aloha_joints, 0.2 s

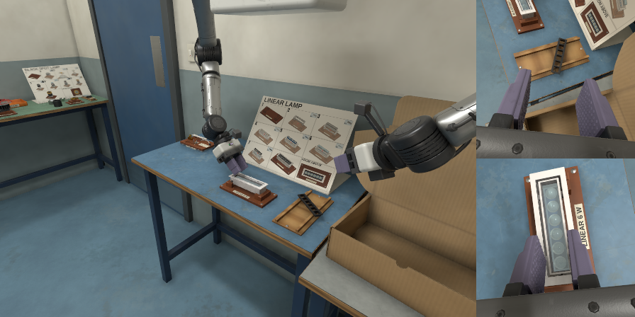R joints -40 29 -34 96 64 -31 83, 3 -119 85, 2 70 -72, 100 -2 0, 26. L joints 1 75 -74 118 109 -40 61, 71 268 253, -41 -71 -57, -87 50 0, 50. Torso joints 664. Base. Camera 661 434 526, -69 -59 -42, -64 76 -1
[0.019, 1.309, -1.284, 2.061, 1.901, -0.696, 1.069, 0.53, -0.690, 0.512, -0.599, 1.680, 1.110, -0.534, 1.443, 0.28, 0.664, 0.000, 0.000, 0.000]

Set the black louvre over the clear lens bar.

[0.018, 1.312, -1.284, 2.061, 1.903, -0.697, 1.066, 0.53, -0.753, 0.459, -0.578, 1.744, 1.011, -0.512, 1.522, 0.43, 0.664, 0.000, 0.000, 0.000]
